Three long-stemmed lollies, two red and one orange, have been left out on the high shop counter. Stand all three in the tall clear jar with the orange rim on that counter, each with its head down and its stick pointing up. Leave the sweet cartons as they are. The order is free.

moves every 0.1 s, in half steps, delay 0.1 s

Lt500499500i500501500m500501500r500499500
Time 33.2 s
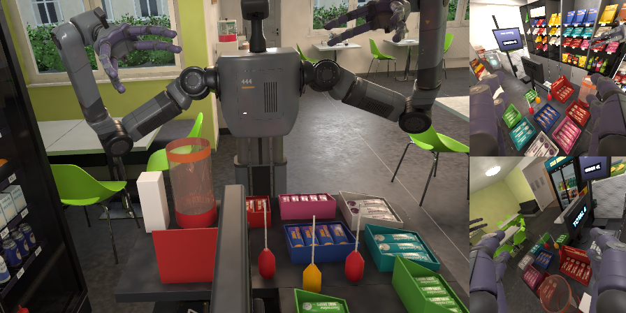C525 R446532467570528434429539442151t522413676i522587676m478587676r478413676e386611550 L580525485431526433432509573151t522588676i522412676m478412676r478588676e656606556

R488500502 L499506493t500491500i500509500m500509500r500491500
R473500504 L497518480t500488500i500512500m500512500r500488500
R448500509 L493532462t500489500i500511500m500511500r500489500
R425500512 L489546445t500492500i500511500m500511500r500489500
R409500514 L486558432t500495500i500511500m500511500r500489500
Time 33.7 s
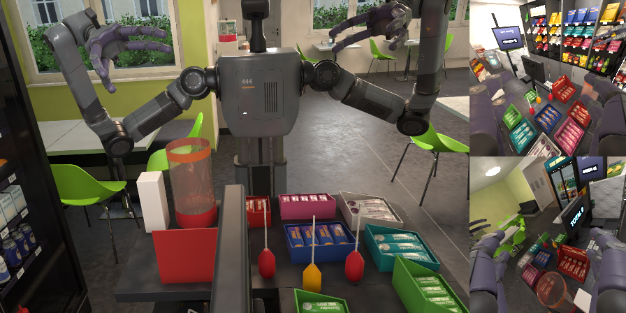C525 R438532468570527434429539442151t522413676i522587676m478587676r478413676e386612551 L579530479431526433432509573130t522575676i522425676m478425676r478575676e655609556

R404502515 L484566423t500495500i500511500m500511500r500489500
R413502513 L485568420t500494500i500511500m500511500r500489500
R428500512 L486568422t500493500i500511500m500511500r500489500
R446498510 L489566422t500492500i500511500m500511500r500489500
R464498506 L487566420502498499500t500492500i500512500m500512500r500488500
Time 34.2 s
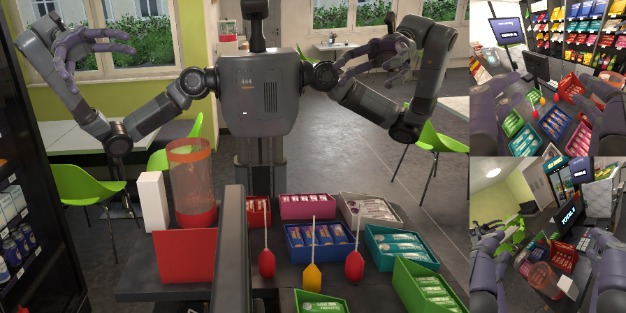C525 R415532472570527434429539441151t522413676i522587676m478587676r478413676e386612552 L575549458431526433433509573103t522565676i522442676m478442676r478558676e651617557

R481500502 L485564420511494494500t500491500i500512500m500512500r500488500
R493500501 L483560421518490488500t500491500i500512500m500512500r500488500
L485550433522488485500t500491500i500512500m500512500r500488500
L489536448522488485500t500491500i500512500m500512500r500488500e531414472
L493530457520488487500t500489500i500512500m500512500r500488500e519434469
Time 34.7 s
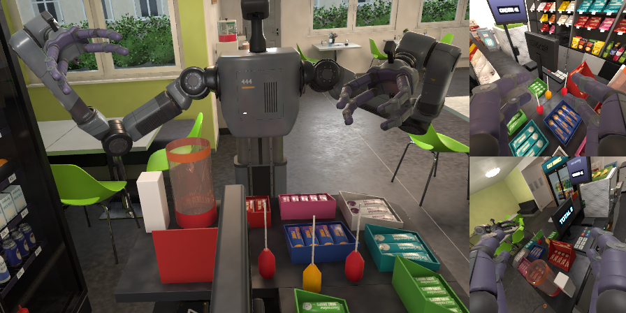C525 R411532472570528434429539442151t522413676i522587676m478587676r478413676e385611553 L570565438438541433429505570072t522551676i522460676m478460676r478540676e655607552

L496530460518488488500t500488500i500512500m500512500r500488500e493474449
L492532455521488488500t500488500i500513500m500513500r500487500e471502426
L487536449523490487500t500487500i500513500m500513500r500487500e457512414
L485544446523488484500t500487500i500506500m500506500r500494500e455504418
L485550446523488484500t500487500i500505500m500505500r500495500
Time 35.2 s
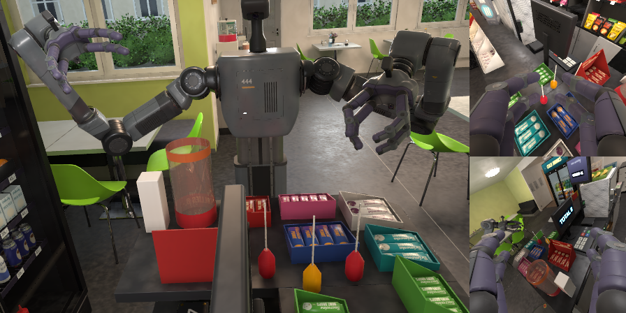C525 R412532472569528434429539442151t522413676i522587676m478587676r478413676e385611553 L568576425450561438423501563035t522532676i522478676m478478676r478522676e651600536

L486548454518490488500t500498499i500503499m500503499r500497499
L491544466514492492500t500494498i500513496m500513496r500487496
L495536481506496495500t500495500i500501500m500501500r500499500
L498524491t500492498i500508497m500508497r500492497
L500512497t500485495i500517493m500517493r500483493
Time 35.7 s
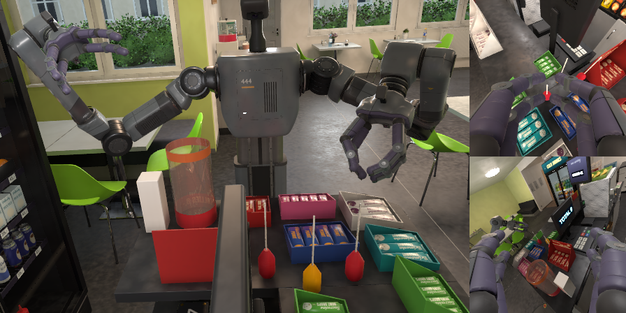C525 R411532472570528434429539442151t522413676i522587676m478587676r478413676e385611553 L565588415460573444419500558015t522520675i522486675m478486675r478514675e643600523

Lt500499500i500500499m500500499r500500499
Lt500503503i500490504m500490504r500510504
Lt500506503m500489504r500511504
L500502500
L498510494
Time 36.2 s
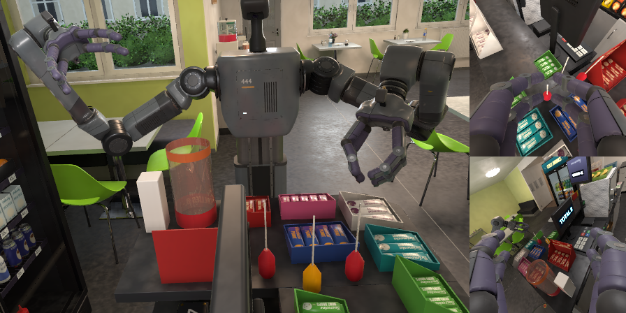C525 R411532472570528434429539442151t522413676i522587676m478587676r478413676e385611553 L565589415460572444419500558016t522518676i522483676m478483676r478517676e643600524

L492518486i500499500
R500500500 L485526478
L483532475
L481530477
L487526480
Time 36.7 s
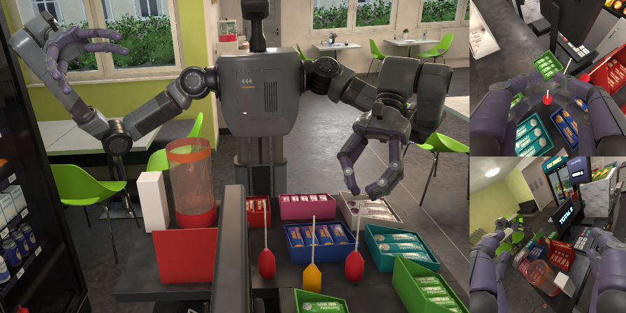C525 R411532472570528434429539442151t522413676i522587676m478587676r478413676e385611553 L562595410460573444419500558017t522518676i522481676m478481676r478518676e641602522

L492520486
L494512492
L496504495
hold
L500500500
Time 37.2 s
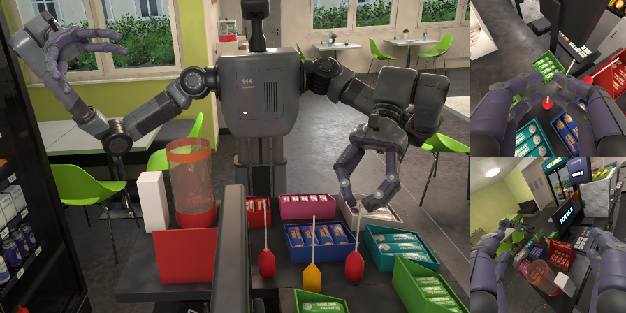C525 R411532472570528434429539442151t522413676i522587676m478587676r478413676e385611553 L560599407460572444419500558017t522518676i522481676m478481676r478518676e639604520

hold
Lt500496500i500505500m500505500r500495500
hold
Lt500496500i500506500m500506500r500495500
Lt500496501i500506500m500506500r500494500
Lt500496501i500506500m500505500r500495500
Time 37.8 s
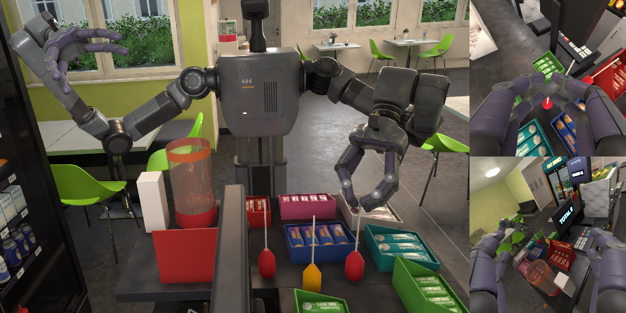C525 R411532472570528434429539442151t522413676i522587676m478587676r478413676e385611553 L560599407460572444419500558008t522514676i522487676m478487676r478514676e639604520

Lt500495500i500506500m500506500r500494500
Lt500494500i500505500m500505500r500494500
Lt500497499i500504498m500505498r500495498
Lt500495497i500508496m500509495r500491495
Lt500498498i500504497m500505497r500495497
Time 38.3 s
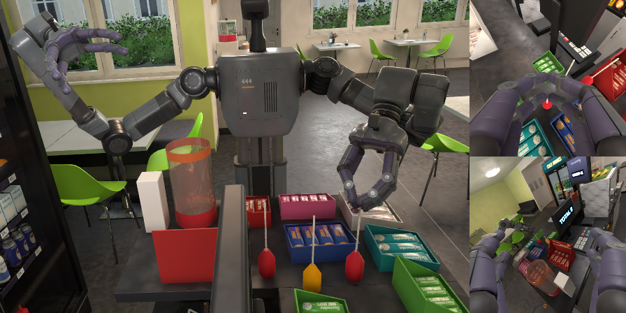C525 R411532472570528434429539442151t522413676i522587676m478587676r478413676e385611553 L560599407460572444419500558000t522509676i522492676m478490677r478510677e639604520

Li500503498
hold
L501496502t500498499
L501482502
L500462500
L500438500
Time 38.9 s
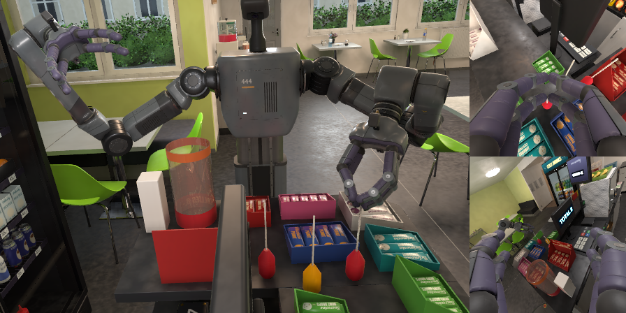C525 R411532472570528434429539442151t522413676i522587676m478587676r478413676e385611553 L560598407460573444419500558000t522509676i522492675m478490676r478510676e639603520

L498420501
L498404501e479464461
L500398500e475460459
L500396500500498500500e476452460
L498396501500496500500e474448462
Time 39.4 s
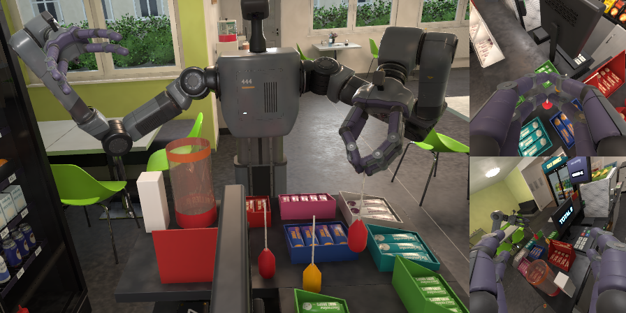C525 R411532472570528434429539442151t522413676i522587676m478587676r478413676e385611553 L560576407460572444419500558000t522509676i522492675m478490676r478510676e635595511

L497396503500496500500
L492396506500496500500
L483400514499494498500
L468404521497494500500
L453414530498492501500
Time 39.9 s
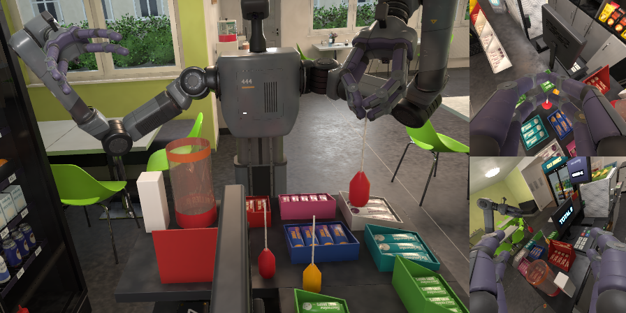C525 R411532472570528434429539442151t522413676i522587676m478587676r478413676e385611553 L558548409462573443417500555000t522509676i522492675m478490676r478510676e627579502

L440430540500492500500
L426450549500492500500
L419464552498492501500
L416480555498492501500e477466490
L415490558498494501500
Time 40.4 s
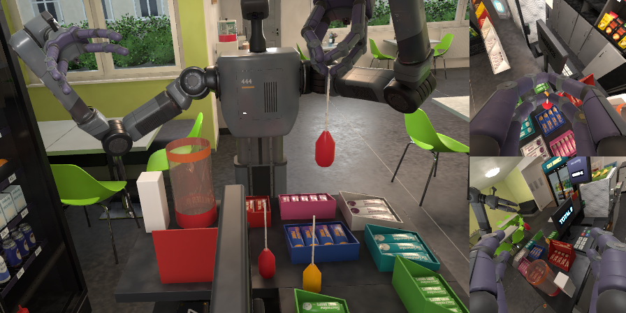C525 R411532472570528434429539442151t522413676i522587676m478587676r478413676e385611553 L541530420466572440413500549000t522509676i522492675m478490676r478510676e618566496

L414498559500494500500e477462493
L413500557500492500500e475456494
L413500557500492500500e473454496
L411500559500494500500e465454495
L413498557500494500500e457454494
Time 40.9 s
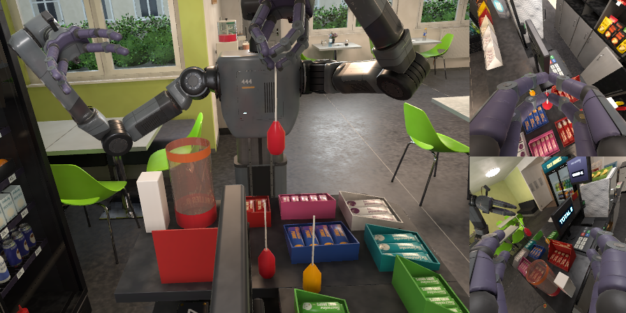C525 R411532472570528434429539442151t522413676i522587676m478587676r478413676e385611553 L517529435471572436409500542000t522509676i522492675m478490676r478510676e611555494

L414498556498492501500e456446499
L415500558500492503500e453444502
L414500559501494502500e451440506
L414498559500496500500e441444506
L414498559500494500500e438444512
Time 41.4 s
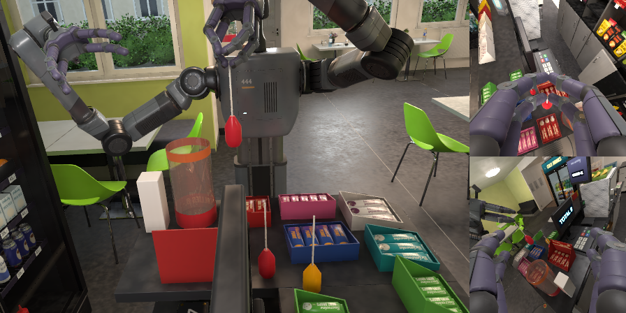C525 R411532472570528434429539442151t522413676i522587676m478587676r478413676e385611553 L493529450476571434406500535000t522509676i522492675m478490676r478510676e599540494

L413500557501494502500e436444516
L414500556498496501500t500499499i500503499
L419502552498496501500
L428508548t500498499
L443518538500498500500
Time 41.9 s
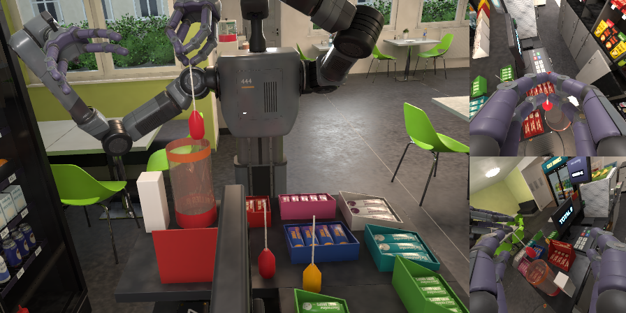C525 R411532472570528434429539442151t522413676i522587676m478587676r478413676e385611553 L470529466479571433404500530000t522509675i522493675m478490676r478510676e579526497

L462526526
L484528513
L498524504
L504512499
hold
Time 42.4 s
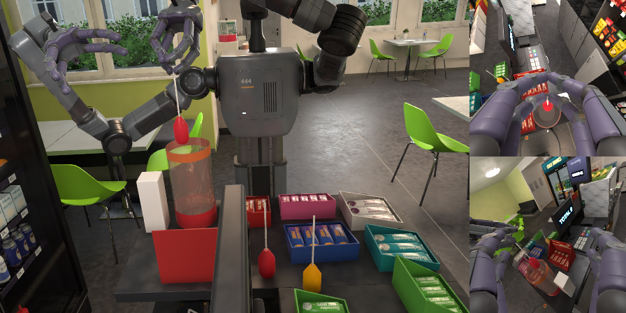C525 R411532472570528434429539442151t522413676i522587676m478587676r478413676e385611553 L460536472480571432404501529000t522509675i522493675m478490676r478510676e571526498

hold
hold
hold
hold
hold
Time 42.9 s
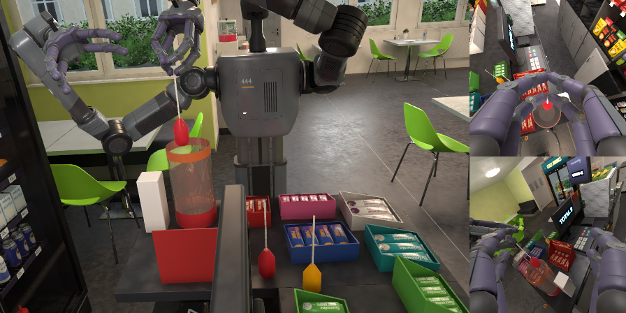C525 R411532472570528434429539442151t522413676i522587676m478587676r478413676e385611553 L460536472480571432404500529000t522509675i522493675m478490676r478510676e571526498

hold
hold
hold
hold
hold
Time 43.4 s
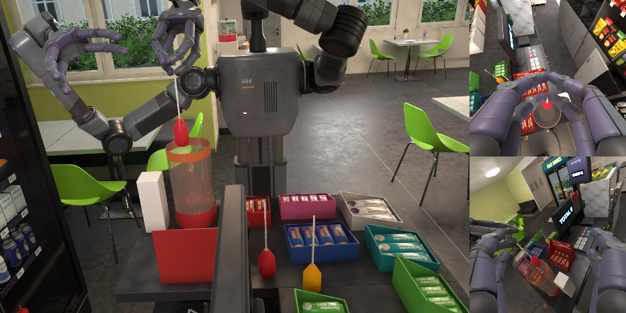C525 R411532472570528434429539442151t522413676i522587676m478587676r478413676e385611553 L460536472480571432404500529000t522509675i522493675m478490676r478510676e571526498

hold
hold
L503514500
L502532499
L501554494503500500500
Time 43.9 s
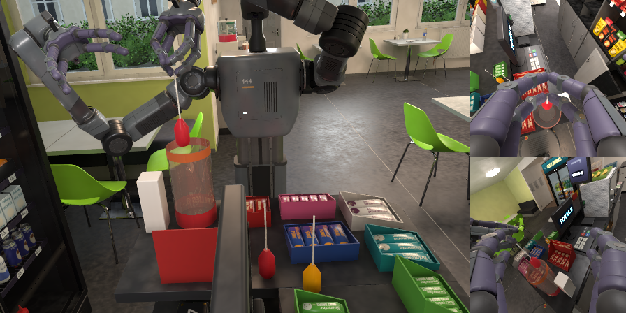C525 R411532472570528434429539442151t522413676i522587676m478587676r478413676e385611553 L461537472480571432404500529000t522509675i522493675m478490676r478510676e572527497

L501572492504500499500
L497586487507500499500
L496592483510500497500
L496594483512500496500
L496596485512500496500e501548482
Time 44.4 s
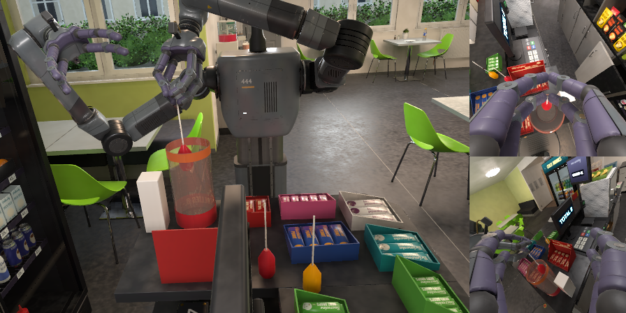C525 R411532472570528434429539442151t522413676i522587676m478587676r478413676e385611553 L460558469481574436404500529000t522509675i522493675m478490676r478510676e574535493

L498596491510500497500e501552482
L499592496509500498500
L500584497507500499500
L501574502
L501560502
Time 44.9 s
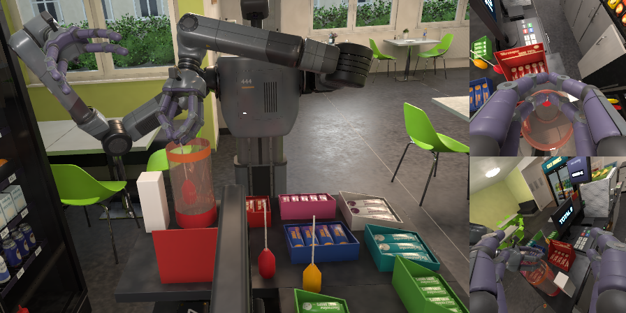C525 R411532472570528434429539442151t522413676i522587676m478587676r478413676e385611553 L459583466483580443404500528000t522509675i522493675m478490676r478510676e574548489

L501550502
L500536500
L500524500
hold
hold
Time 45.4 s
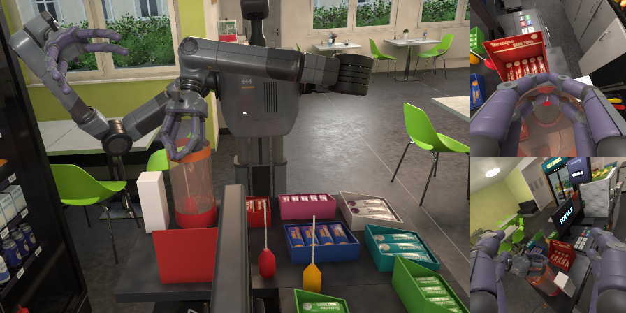C525 R411532472570528434429539442151t522413676i522587676m478587676r478413676e385611553 L459596467483580443404500529000t522509675i522493675m478490676r478510676e575553487

hold
L501500502
hold
hold
hold
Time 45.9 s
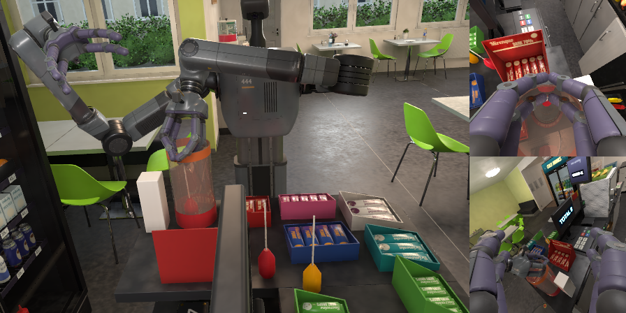C525 R411532472570528434429539442151t522413676i522587676m478587676r478413676e385611553 L459596467483581443404500529000t522509675i522493675m478490676r478510676e575553487

hold
hold
hold
hold
hold
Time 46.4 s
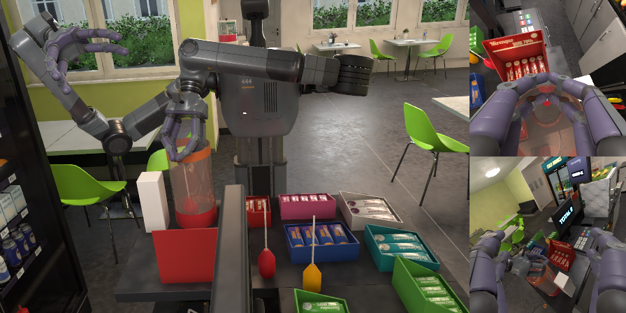C525 R411532472570528434429539442151t522413676i522587676m478587676r478413676e385611553 L459596467483581443404500529000t522509675i522493675m478490676r478510676e575553487

hold
Lr500496498
Lt500501500i500500499m500502499r500498499
Lt500503500i500496500m500498499r500502499
Lt500504501i500494501m500497500r500503500
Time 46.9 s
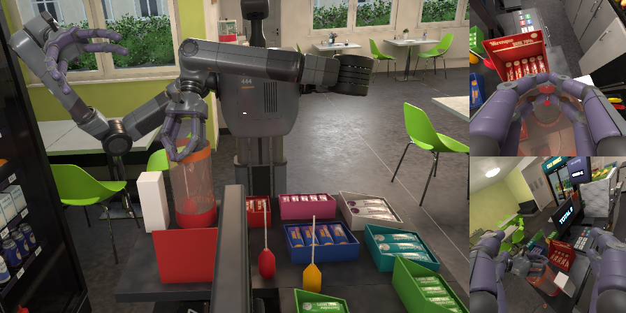C525 R411532472570528434429539442151t522413676i522587676m478587676r478413676e385611553 L459596467483581443404500529000t522509675i522492675m478490676r478510676e575553487

Li500495501m500497500r500503500
hold
L500494500t500501500
L502480499
L503460500
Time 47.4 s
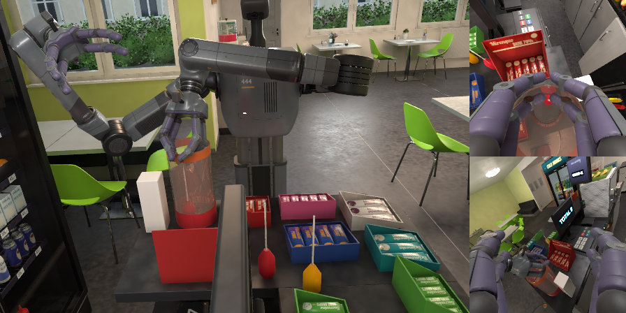C525 R411532472570528434429539442151t522413676i522587676m478587676r478413676e385611553 L459596467483581443404500529007t522513676i522487676m478487676r478513676e575553487

L503438500
L509424492
L534428475497502500500
L559444455496502501500
L578472440497504503500
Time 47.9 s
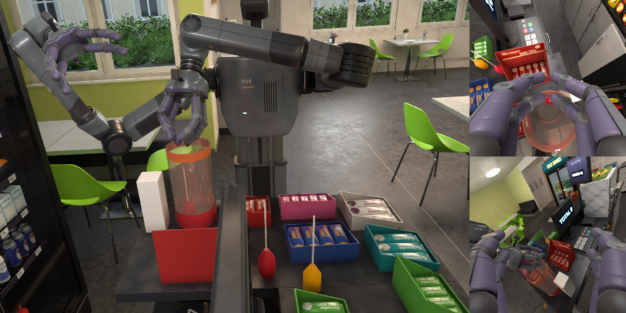C525 R411532472570527434429539442151t522413676i522587676m478587676r478413676e385611553 L462580464483580443404500529007t522514676i522487676m478487676r478513676e578547489

L588498434494504502500
L591508432494504502500
L587508435494504502500
L584510435494504502500
L584510435494504502500
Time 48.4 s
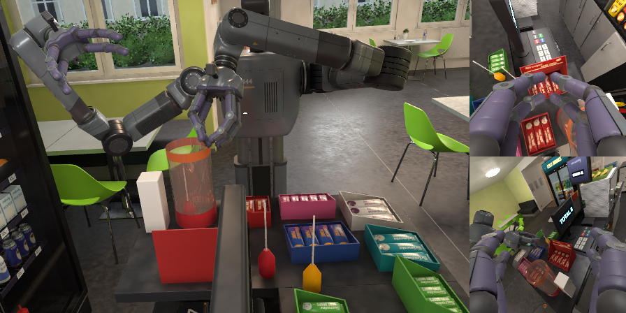C525 R412532472570528434429539442151t522413676i522587676m478587676r478413676e385611553 L485577447479577440406499533008t522513676i522487676m478487676r478513676e602551491

L587510435496504501500
L587510435496504501500
L581516435494504502500
L569522442
L548530454497502500500
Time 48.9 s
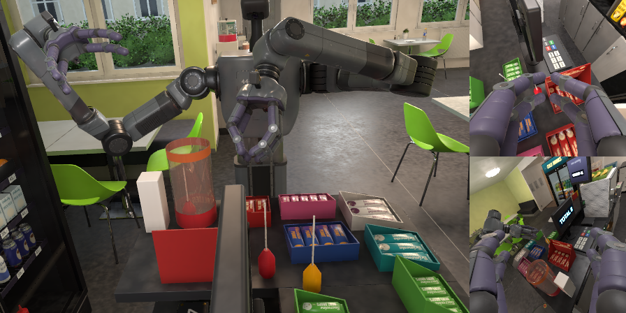C525 R411532472570528434429539442151t522413676i522587676m478587676r478413676e385611553 L508581429474573437407499537008t522513676i522487676m478487676r478513676e623560499

L528534467
L509532482497500500500
L501524492
L499512498
hold
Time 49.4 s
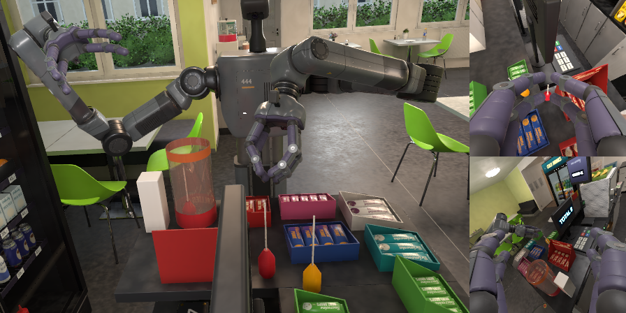C525 R411532472570528434429539442151t522413676i522587676m478587676r478413676e385611553 L515589421474572436407500538008t522513676i522487676m478487676r478513676e629565502

hold
L497508493t500505500i500495500m500495500r500505500
L492518486
L487528477
L487532472
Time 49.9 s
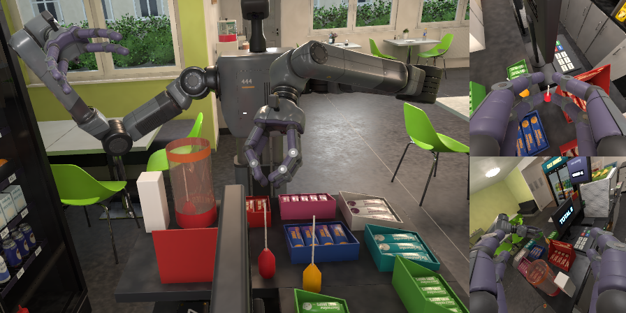C525 R411532472570528434429539442151t522413676i522587676m478587676r478413676e385611553 L514591420474572436407500538014t522517676i522484676m478484676r478516676e628566501

L489530473i500499500
L491524479
L495518484
L497514490
L498506494
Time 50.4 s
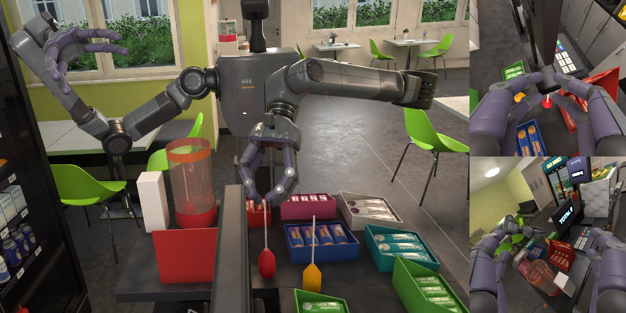C525 R411532472570528434429539442151t522413676i522587676m478587676r478413676e385611553 L511598413474572436407500538018t522518676i522482676m478482676r478518676e624568499

hold
hold
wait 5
Lt500495500i500505500m500506500r500495500
hold
Lt500495500i500506500r500494500
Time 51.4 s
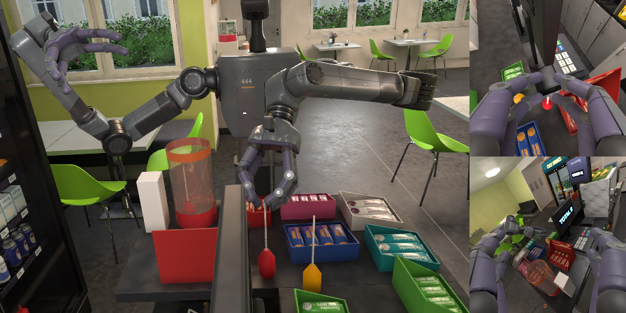C525 R411532472570528434429539442151t522413676i522587676m478587676r478413676e385611553 L511599412474572436407500538016t522517676i522482676m478483676r478518676e624569499

Lt500495500i500506500m500506500r500494500
Lt500495500i500506500m500506500r500494500
Lt500495500i500506500m500506500r500494500
Lt500499499i500502499m500502499r500498499
Lt500497498i500505497m500507496r500493496
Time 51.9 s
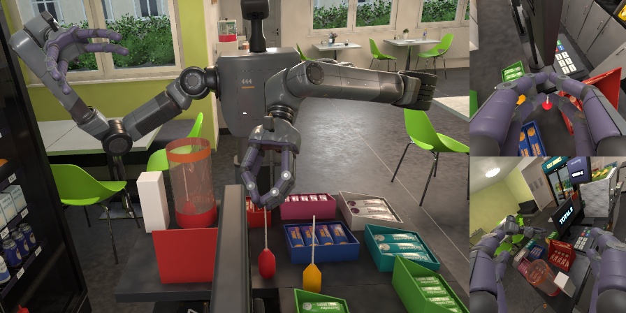C525 R411532472570528434429539442151t522413676i522587676m478587676r478413676e385611553 L511599412474572436407500538000t522509676i522491676m478490677r478510677e624569499

Lt500494497i500509495m500511494r500489494
Lt500493497i500511495m500513494r500487494
Lt500499499i500502499m500505498r500495498
hold
L501498502
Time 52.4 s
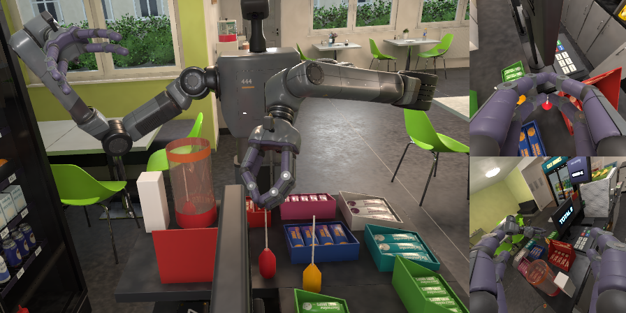C525 R411532472570528434429539442151t522413676i522587676m478587676r478413676e385611553 L511599412474572436407500538000t522508675i522493675m478491676r478510676e624569499

Lm500505498
hold
hold
hold
hold
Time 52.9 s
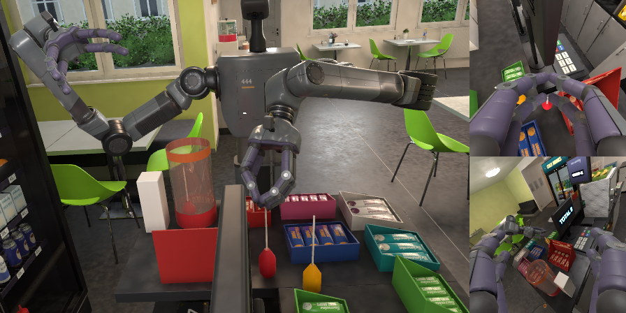C525 R411532472570528434429539442151t522413676i522587676m478587676r478413676e385611553 L511599412474572436407500538000t522509675i522492675m478491676r478510676e624569499

hold
hold
L500482500
L500462500
L500436500
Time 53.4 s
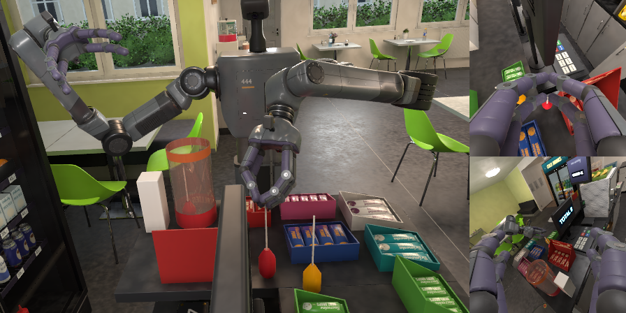C525 R411532472570528434429539442151t522413676i522587676m478587676r478413676e385611553 L511598412474572436407500538000t522509675i522492675m478491676r478510676e623568499

L500418503
L501400502500504500500
L501396502500508500500
L500392500500514500500
L498392501500524500500
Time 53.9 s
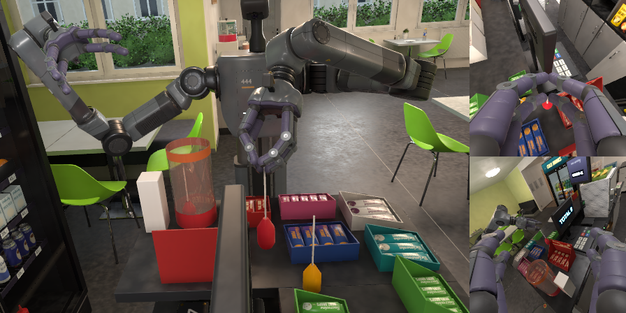C525 R411532472570528434429539442151t522413676i522587676m478587676r478413676e385611553 L511575412472572436409500540000t522509675i522492675m478491676r478510676e621560498

L498394504500530500500
L493396508501534502500
L487402516500536503500
L479414528498536501500
L469428538498534501500
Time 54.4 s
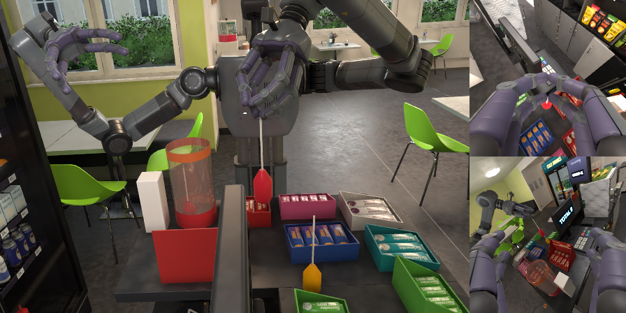C525 R411532472570528434429539442151t522413676i522587676m478587676r478413676e385611553 L509546415455572447424499565000t522509675i522492675m478491676r478510676e616553497

L461438547498536501500
L456454554500536500500
L454466558500536500500
L452478562500536500500
L450486563501536502500
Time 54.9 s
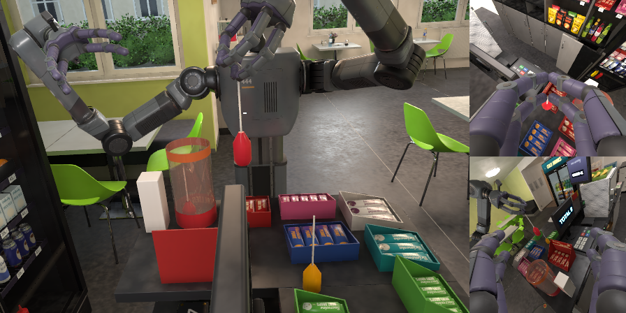C525 R411532472570528434429539442151t522413676i522587676m478587676r478413676e385611553 L498531428440572465450500586000t522509675i522492675m478491676r478510676e609550494

L449494564501536502500
L448498563498536501500
L447500565498536501500
L447500568500536500500
L445500569501536502500
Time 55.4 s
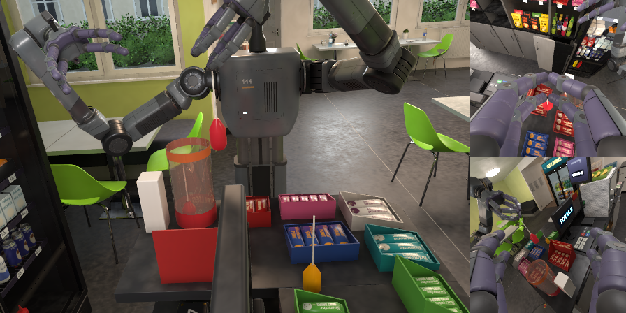C525 R411532472570528434429539442151t522413676i522587676m478587676r478413676e385611553 L483529447431571487482500598000t522509675i522492675m478491676r478510676e600552491

L442500572501536502500
L438500576500536500500
L436500580500534500500
L437502579500530500500
L442506572500526500500
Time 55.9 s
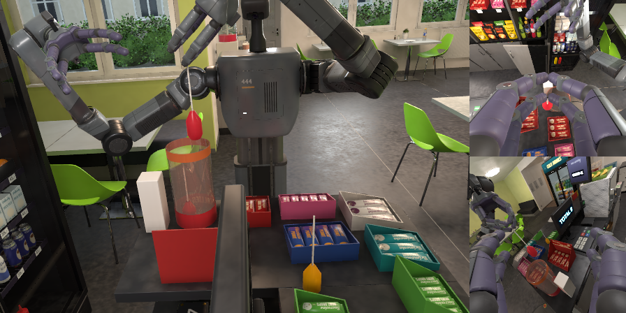C525 R411532472570528434429539442151t522413676i522587676m478587676r478413676e385611553 L467529468430571511515500599000t522509675i522492675m478491676r478510676e587553488

L455516559501520502500
L467526542501514502500
L485528520501508502500
L498526507
L503516500
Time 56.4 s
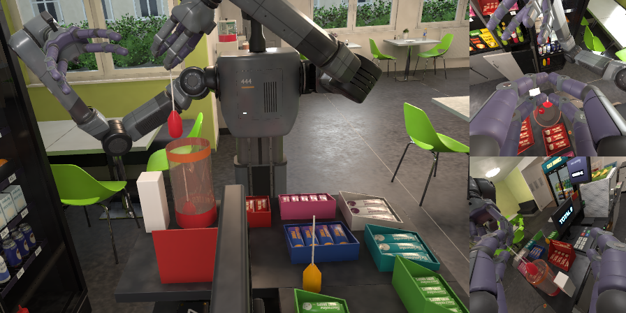C525 R411532472570528434429539442151t522413676i522587676m478587676r478413676e385611553 L455534482433571522532500595000t522509675i522492675m478491676r478510676e578556487

hold
hold
hold
hold
hold
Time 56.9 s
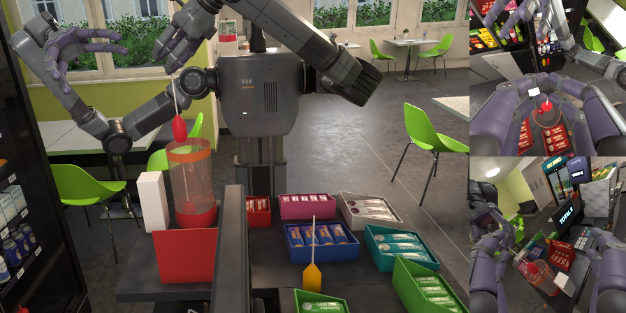C525 R411532472570528434429539442151t522413676i522587676m478587676r478413676e385611553 L455536482433571523532500595000t522509675i522492675m478491676r478510676e579557487

hold
hold
hold
hold
hold
